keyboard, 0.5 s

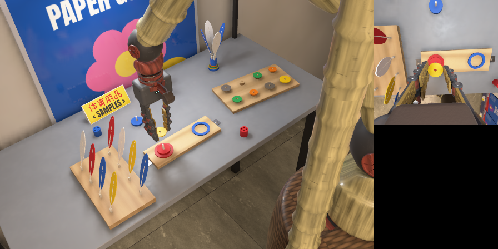R -131 768 779, 0 100 0, 80 0 60, 35. Base. Camera 873, -5 70 72, 100 7 0

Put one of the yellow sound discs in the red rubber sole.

> d2 f35 s4 x4
